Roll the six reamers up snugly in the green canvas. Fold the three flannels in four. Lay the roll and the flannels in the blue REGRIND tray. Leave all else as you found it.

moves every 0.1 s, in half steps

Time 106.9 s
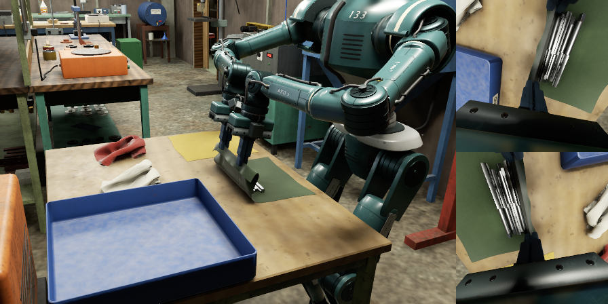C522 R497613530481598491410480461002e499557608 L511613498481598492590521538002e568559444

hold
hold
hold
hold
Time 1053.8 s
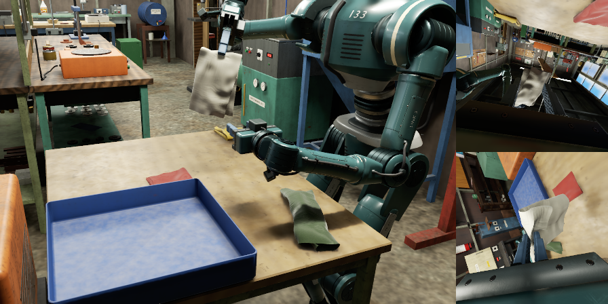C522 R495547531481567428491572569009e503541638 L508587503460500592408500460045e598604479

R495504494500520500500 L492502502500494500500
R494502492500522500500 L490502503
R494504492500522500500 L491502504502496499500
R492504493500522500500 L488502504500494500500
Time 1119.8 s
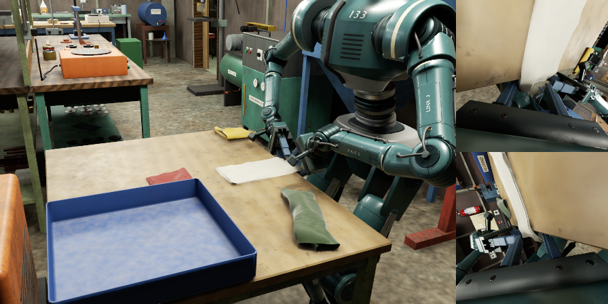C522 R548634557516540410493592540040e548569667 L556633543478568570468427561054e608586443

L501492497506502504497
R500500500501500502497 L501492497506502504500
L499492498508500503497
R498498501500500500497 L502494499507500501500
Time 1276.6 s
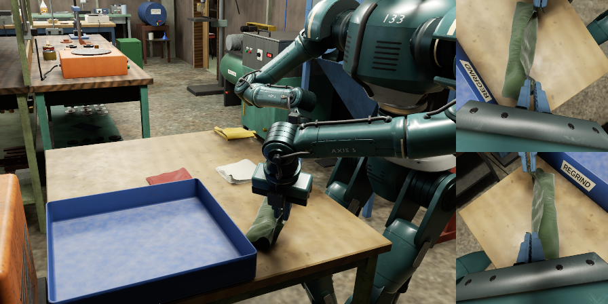C522 R541617483486582444401494515002e520582582 L531618443510591541594505465009e593550395

R487502504492524484500 L484502504496474488500
R485504505492526484500 L484502504496472487500
R483504506491528482500 L483502502496470487500
R485504505491528482500 L484502504496468488500
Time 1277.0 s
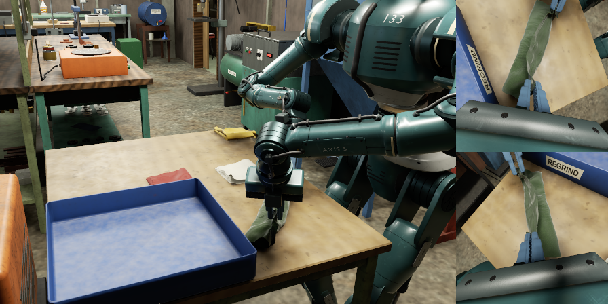C522 R538618484486580442406507533002e523583587 L528618443511591541599495485009e590550397

R485504505493528481500 L484502504496468488500
R483504506493526481500 L484504504496470487500
R483506506493526481500 L484504504496472487505e483496511
R485508505494526483500 L486506503496472488505e484492508
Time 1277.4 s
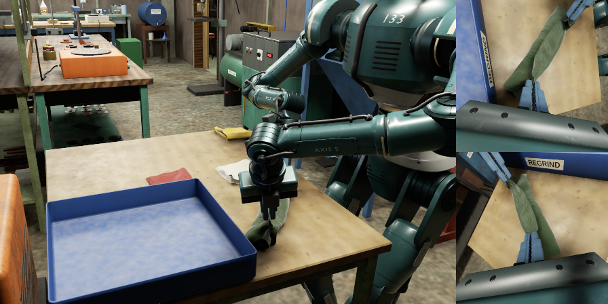C522 R534619485485579440416522550002e526584590 L524619444510591540599485508003e587550399

R486508503494526483500 L486506503496470488505e487500509
R486510503495524482500 L486510503496472488500e487506511
R487510504495524482500 L486510503496472488500e487504511
R487512504495524482500 L486510503496472488500e487504511
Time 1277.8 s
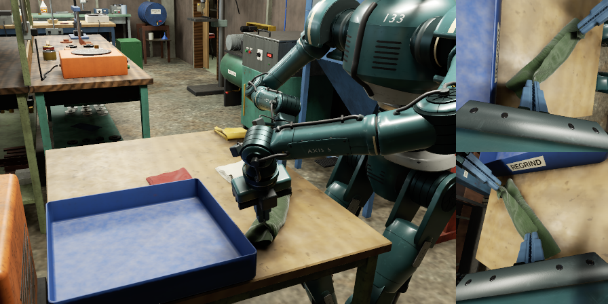C522 R531621486485579440430534563002e529586592 L521621444510591540593477529003e584550401

R487512504495524482500 L486508503496472488500e487504511
R487514506496522484500 L487508502498474487500e487504511
R488512504497520486500 L488508504497478490500e487498509
R488512504496516488500 L490508503498482492500
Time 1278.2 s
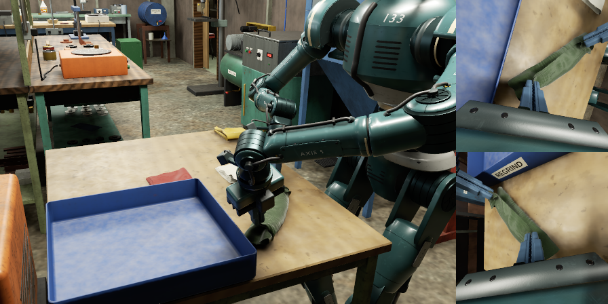C522 R529623487484579440444543571002e532587594 L519623445510591541584470545003e581551403

R493510504498510492500 L494506501498488496500
R496506502500506496500 L497504499499492498500
hold
hold
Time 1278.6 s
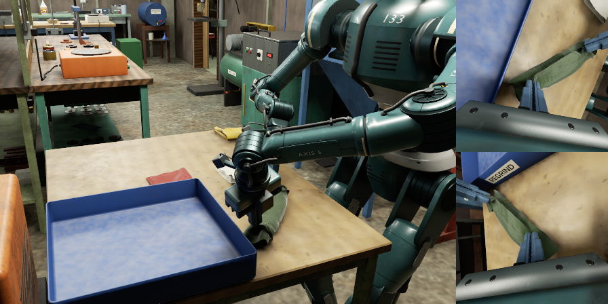C522 R527625487484579441452547574002e532588594 L517624445509591541579469552003e580551404

hold
hold
hold
hold
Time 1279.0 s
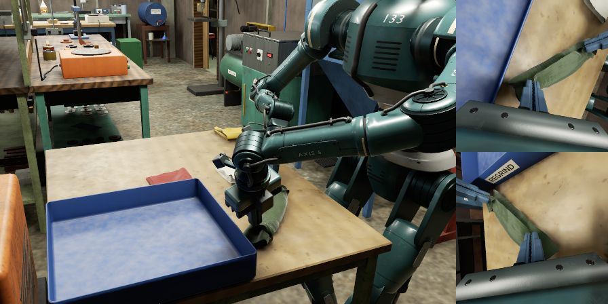C522 R527625487484579441452547574002e532588594 L517624445509591541580469552003e580551404

hold
hold
hold
hold
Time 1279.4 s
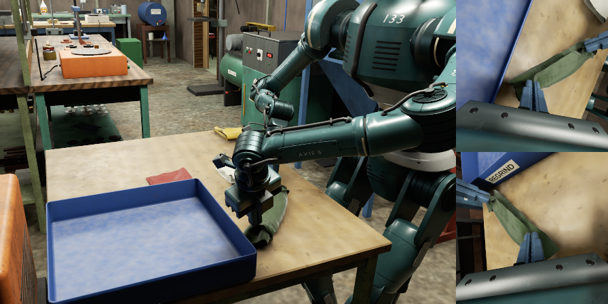C522 R527625487484579441452547574002e532588594 L517624445509591541580469552003e580551404

hold
hold
hold
hold
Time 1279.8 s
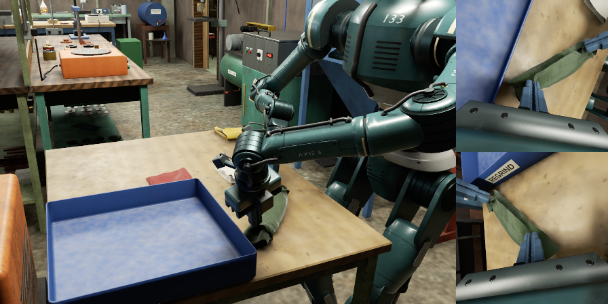C522 R527625487484579441452547574002e532588594 L517624445509591541580469552003e580551404

hold
hold
R499502503 L498502501
R497504504 L497502499501500497500
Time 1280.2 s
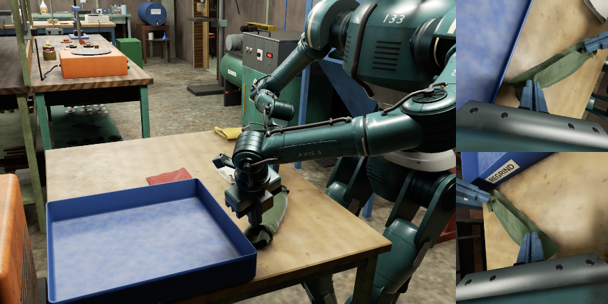C522 R527625487484579441452547574002e532588594 L517624445509591541580469552003e580551404

R497504504499500498500 L496502497
R496506504 L496502496
R496506504 L496504496
R496508504 L494504496
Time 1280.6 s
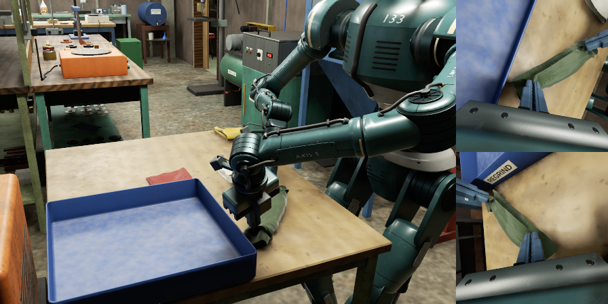C522 R526626488485579440452548574002e532587596 L516624444511591541579467552003e579552405

R495508503 L494504496
R493508504 L494502496
R496506504 L496502496
R497504504 L496502497
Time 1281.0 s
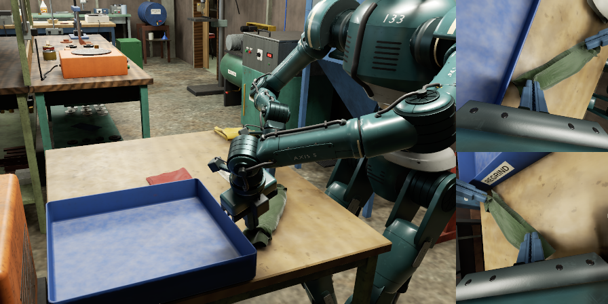C522 R525627489485579440453548574002e533587596 L515625443511591541579467551003e579552406

R496504502
hold
hold
hold
R501502502
